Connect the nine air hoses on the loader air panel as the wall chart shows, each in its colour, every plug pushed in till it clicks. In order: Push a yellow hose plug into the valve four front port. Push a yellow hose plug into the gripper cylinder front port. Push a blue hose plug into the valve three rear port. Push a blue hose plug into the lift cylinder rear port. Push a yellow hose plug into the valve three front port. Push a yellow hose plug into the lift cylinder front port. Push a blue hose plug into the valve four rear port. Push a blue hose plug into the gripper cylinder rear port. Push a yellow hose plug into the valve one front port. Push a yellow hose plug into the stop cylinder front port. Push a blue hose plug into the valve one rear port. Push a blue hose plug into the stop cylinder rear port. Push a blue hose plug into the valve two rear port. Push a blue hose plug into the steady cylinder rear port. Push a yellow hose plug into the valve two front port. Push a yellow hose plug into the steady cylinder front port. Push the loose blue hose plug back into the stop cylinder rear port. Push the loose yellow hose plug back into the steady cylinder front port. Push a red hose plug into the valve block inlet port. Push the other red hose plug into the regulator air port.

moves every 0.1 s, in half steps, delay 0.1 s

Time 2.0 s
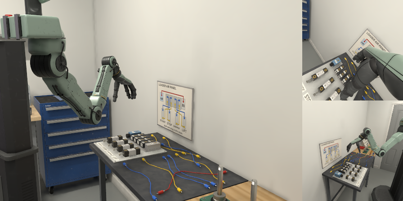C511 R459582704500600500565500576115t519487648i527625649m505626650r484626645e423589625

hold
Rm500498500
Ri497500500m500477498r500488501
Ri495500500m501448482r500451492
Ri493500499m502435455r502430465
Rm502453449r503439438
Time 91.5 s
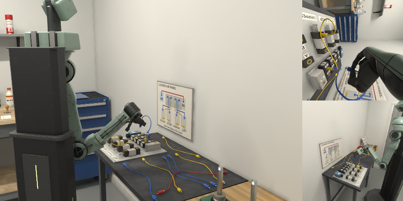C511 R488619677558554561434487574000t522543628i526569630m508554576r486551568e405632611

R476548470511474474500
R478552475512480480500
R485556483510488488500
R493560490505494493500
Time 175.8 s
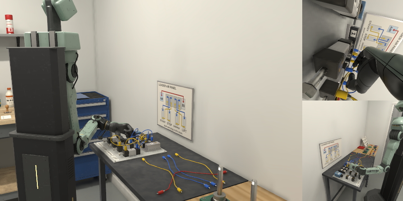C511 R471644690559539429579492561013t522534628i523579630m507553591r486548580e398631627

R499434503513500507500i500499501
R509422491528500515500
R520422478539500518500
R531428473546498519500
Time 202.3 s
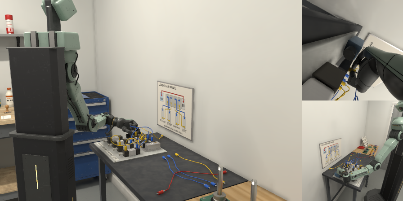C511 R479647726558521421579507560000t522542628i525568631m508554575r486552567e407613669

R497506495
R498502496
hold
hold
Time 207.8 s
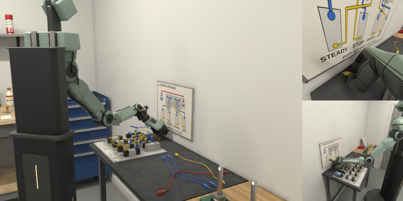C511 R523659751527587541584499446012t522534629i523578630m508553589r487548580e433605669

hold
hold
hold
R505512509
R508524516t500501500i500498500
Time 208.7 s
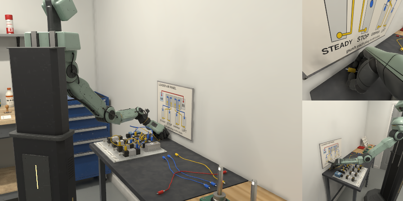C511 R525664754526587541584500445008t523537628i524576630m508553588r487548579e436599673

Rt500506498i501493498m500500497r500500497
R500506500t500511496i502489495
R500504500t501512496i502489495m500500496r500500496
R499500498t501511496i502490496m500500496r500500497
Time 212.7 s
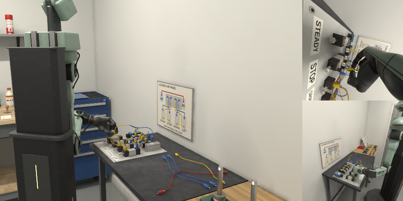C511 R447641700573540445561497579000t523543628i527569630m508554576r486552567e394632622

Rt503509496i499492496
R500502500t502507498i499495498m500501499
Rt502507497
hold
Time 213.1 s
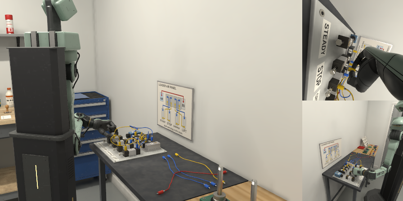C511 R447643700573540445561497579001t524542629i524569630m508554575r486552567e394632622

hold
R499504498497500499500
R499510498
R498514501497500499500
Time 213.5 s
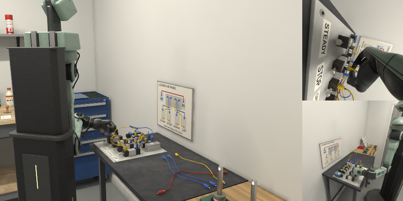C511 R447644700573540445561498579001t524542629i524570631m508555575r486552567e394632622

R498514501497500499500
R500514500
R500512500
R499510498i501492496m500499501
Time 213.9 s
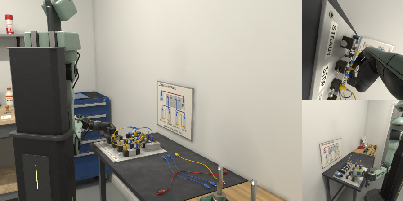C511 R447646700574538444561498579001t523543628i524570631m508555575r486552567e394632622

Rt502509496i502491495
R502508499t502510496i502490495
Rt503511495i502488494
Rt504513494i503487493
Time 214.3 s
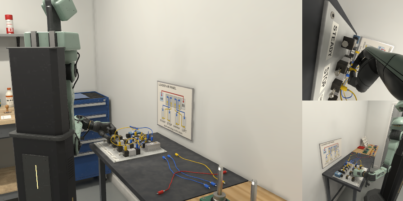C511 R447647700573539444561498579000t522543628i524570630m508554576r486552567e394632622

Ri503486493
R500504500
R500502500i501486492
R499498498
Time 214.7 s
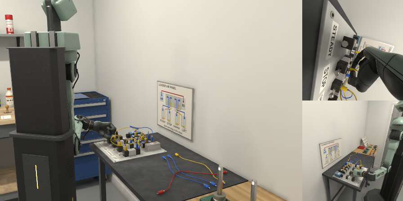C511 R447647700573539444561498579000t522543628i526569630m508554576r486552567e394632622

R500492500
R500488500i501488493
R500488500t502508496i500492495m500501499
R500492500t502506498i500494497
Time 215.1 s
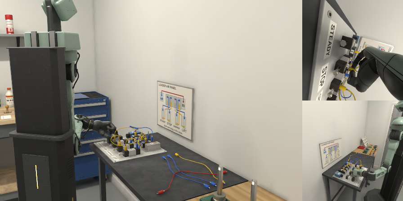C511 R447645700573539444561498579000t523543628i525569630m508554576r486552567e394632622

hold
hold
Rt501506497i501494497
R500500500499500498500
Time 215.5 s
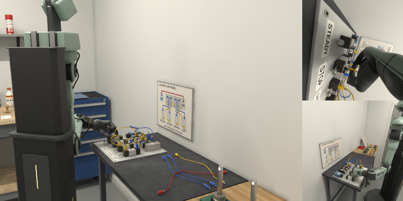C511 R447644700573539444561498579000t524543629i524569630m508555575r486552567e394632622

R500504500495500491500
R498508501492500484500
R498512501490500485500
R500516500492500488500
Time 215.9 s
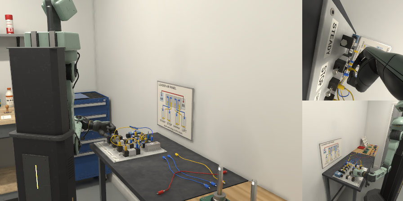C511 R447645700576530443561497579000t524543629i524569630m508555575r486552567e394632623

R500516500496500493500m500499501
R499512498
R499510498t502508497i502493496
Rt502509496i502491495
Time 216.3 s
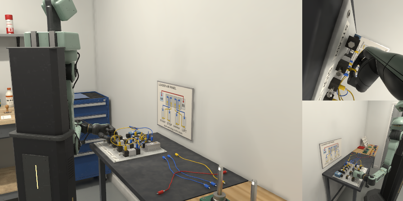C511 R447647700577525442561496579000t523543628i524570630m508554576r486552567e394632623

R502506499498500501500t502510495i502490494
Rt503511495i502488494
Rt503514493i502486492
Rt504518490i504482489
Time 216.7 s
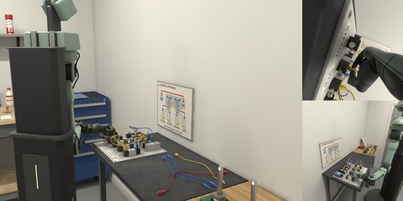C511 R447648700577525442561496579000t522543628i525569630m508554576r486552567e394632623

R499506498t504519490
R499510498i504481489
R501516497
R501522497
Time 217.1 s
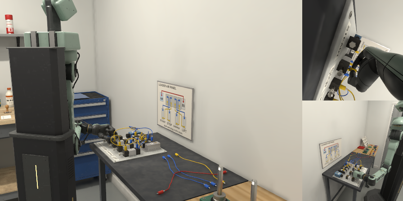C511 R446648700577525442561496579000t522544628i524569630m508554576r486552567e394632623

R500528496
R502524495t504518490
hold
R501510497
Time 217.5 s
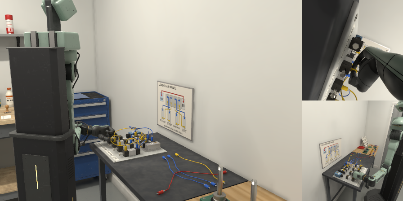C511 R446650699577525442561495579000t520545628i524570631m508554576r486552567e394632623

R501502497
hold
R500502496
hold
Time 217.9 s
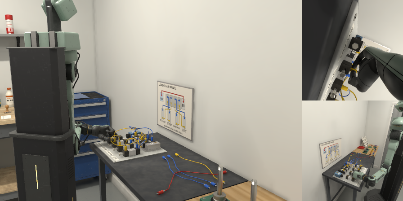C511 R446650700577526442561496579000t520544628i524569631m508554576r486552567e394632623

hold
R500500500500500500500
hold
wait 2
Rt503518490i503482489
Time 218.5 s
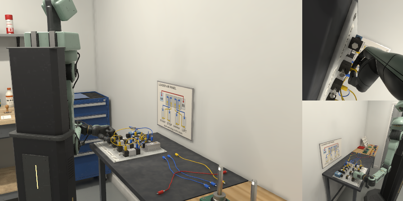C511 R446649700577526442561496579000t521544628i525569631m508554576r486552567e394632623

Rt501509496i501491496
Rt500499500i499500500
Ri499500500
Rt501499500i500501500
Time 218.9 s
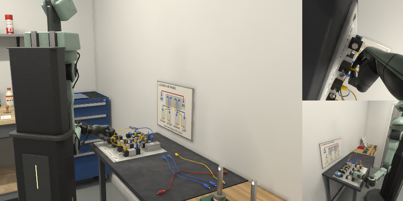C511 R446650700577525442561496579001t520542628i524571631m508554576r486552567e394632623

Rt501499500
Rt500498500i500501500
Rt500494500i499505499m500500501r500499501
Rt501491501i499509499m500499506r500498506
Rt501494500m500498509r500499507
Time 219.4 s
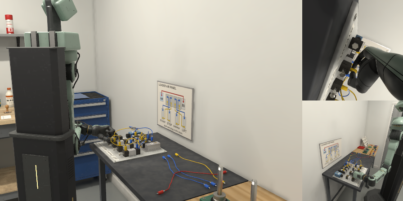C511 R446650699577525442561496579008t521537628i524576630m508553578r487550569e394632622

Rt501497500i500503500m500498509r500500508
Rm500500507r500499506
Rm500501505r500498505
hold
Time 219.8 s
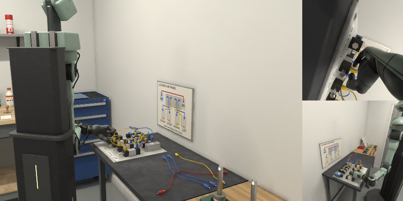C511 R446650699577525442561496579012t522534628i523579630m508552588r487549578e394632622

hold
R498500501r500500501
R496498500
R491492505
R487482509
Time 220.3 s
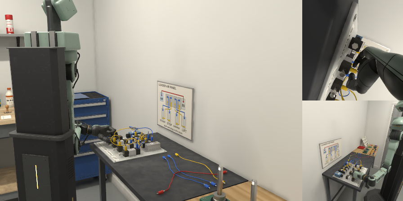C511 R446649700577525442561496579013t522534628i524579630m508553589r487548579e394632623

R486466512
R489448510501500502500
R501434497511502508500
R519428484524504517500
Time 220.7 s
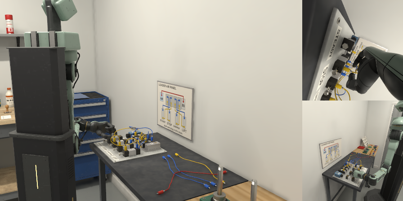C511 R443640702577527442561496579013t522534628i524579630m508553589r487548580e393631625

R533426472532504519500
R544428462540504522500
R550434457546506524500
R553442455545508522500
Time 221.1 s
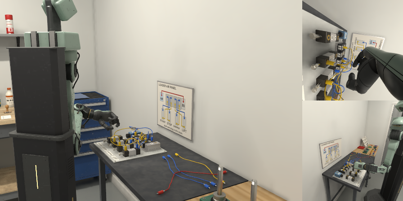C511 R451625695568555452565485575013t522534628i524579630m508553589r487548580e395632620

R557456453541510519500
R561468449536510518500
R563476448531512516500
R564492445525514514500
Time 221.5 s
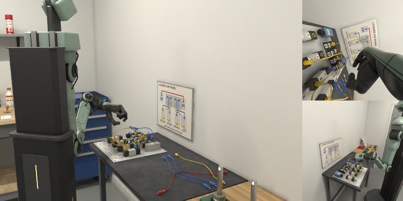C511 R463617685554578468573475563013t522534628i524579630m508553589r487548580e397632616

R564510445520516512500
R565516447517518511500
R566518449515518512500
R567522446515518512500
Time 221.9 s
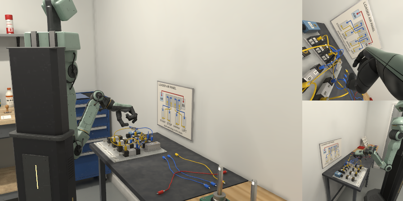C511 R477619673541588476583475549013t522534628i524579630m508553589r487548580e398632614

R567524446515518512500
R567524446517518511500
R567524446518520513500
R566526444518520513500
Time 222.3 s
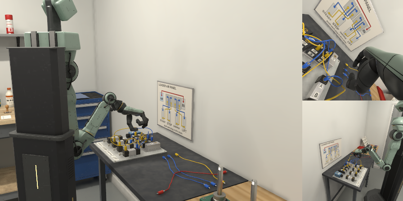C511 R491624661528594484592479534013t522534628i524579630m508553589r487548580e401632614

R567528446519518511500
R567530446522516511500
R568532443522518513500
R571536441523518515500
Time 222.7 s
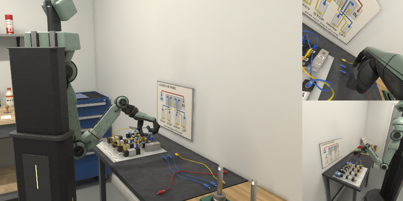C511 R506630649516599497597484518013t522534628i524579630m508553589r487548580e407632614

R573542440526516516500
R574548438529516517500
R564556445528516515500
R552564456523512511500
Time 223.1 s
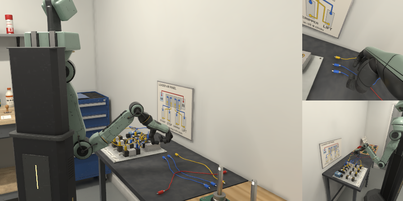C511 R521640637504599517600495504013t522534628i524579630m508553589r487548580e417630612

R532566475514508506500
R513562491506504504500
R502550499
R498536501
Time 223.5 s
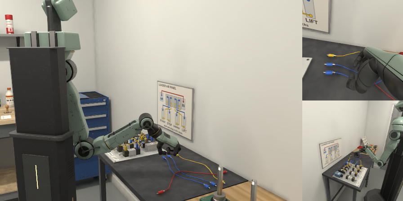C511 R527653632500596527600500499013t522534628i524579630m508553589r487548580e416630610

R500520500
hold
hold
hold
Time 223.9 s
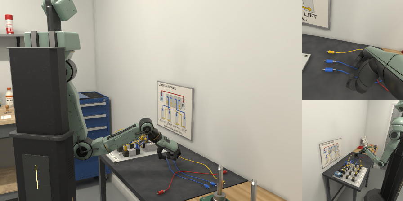C511 R527656632500597526600500499013t522534628i524579630m508553589r487548580e415630610

R498508501t500502500i500497500
R498518501i500498500
R498528501t501506498i501494498m500500497r500500497
R498536501t500501500i500499500m500500501r500500501
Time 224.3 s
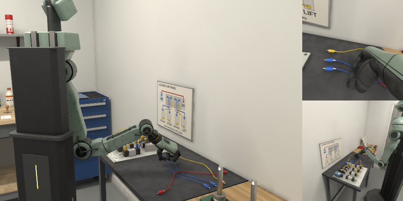C511 R527660632500597526600500499009t522537628i524576630m508553589r487548579e414631610

R500532500t500502499i500496499m500500499r500500499
R500522500t500497501i500500501m500500502r500500502
Rt500501501i500496501
Rt500503501i500496501r500500501
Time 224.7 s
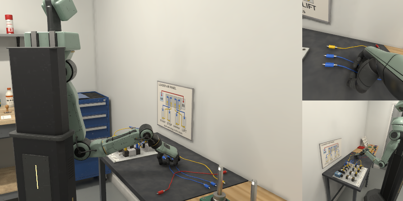C511 R527665632500597526600500499007t522537628i524574630m508552589r487548580e413631610

hold
R500504500t500503500i501495500
Rt500503500i501495500
Ri501495500
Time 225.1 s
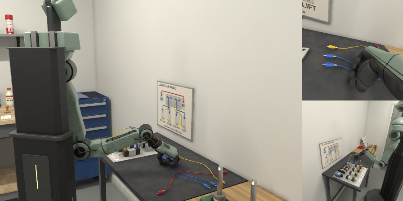C511 R527664632501597526600500499000t523541628i525568631m508552590r487548580e413631610

Rt499503501i500495500
Rt499503501i500495500
Rt500504500i501495499
Rt500504500i501495499
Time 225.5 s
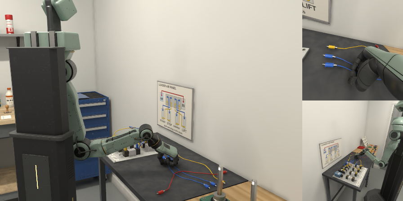C511 R527664632501597526600500499000t522545628i525563631m508552590r487548580e413631610

Rt500504500
hold
Rt500503499i500496498r500500499
R498504501t501508495i502491494m500500497r500500497
